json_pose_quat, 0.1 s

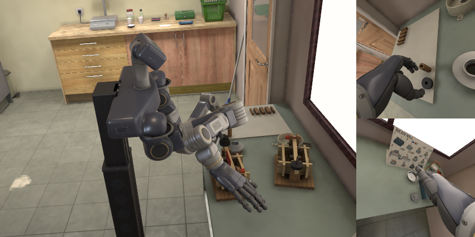R 318 -439 1143, -1 2 -100, 85 -53 -2, 28, tips 56 104 74, 27 141 100, 4 153 102, -18 144 97, -40 121 87. L 420 491 882, -7 6 -100, -80 -60 2, 55, tips 15 -12 124, 24 -81 125, 6 -81 125, -10 -40 66, -21 -39 60. Base. Camera 163 -1288 1908, 0 88 -48, 100 -4 -7
{"right": {"position": [0.318, -0.439, 1.143], "rotation": [0.010, -0.874, -0.485, 0.001], "gripper": 0.028, "thumb": [0.056, 0.104, 0.074], "index": [0.027, 0.141, 0.100], "middle": [0.004, 0.153, 0.102], "ring": [-0.018, 0.144, 0.097], "little": [-0.040, 0.121, 0.087]}, "left": {"position": [0.420, 0.491, 0.882], "rotation": [0.013, -0.893, 0.448, 0.044], "gripper": 0.055, "thumb": [0.015, -0.012, 0.124], "index": [0.024, -0.081, 0.125], "middle": [0.006, -0.081, 0.125], "ring": [-0.010, -0.040, 0.066], "little": [-0.021, -0.039, 0.060]}, "base": [0.000, 0.000, 0.000]}

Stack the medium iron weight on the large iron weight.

{"right": {"index": [0.027, 0.144, 0.096], "middle": [0.005, 0.153, 0.102], "little": [-0.040, 0.123, 0.084]}, "left": {"position": [0.416, 0.496, 0.866], "rotation": [0.010, -0.924, 0.381, 0.025], "gripper": 0.054, "middle": [0.006, -0.082, 0.125], "little": [-0.021, -0.039, 0.059]}}
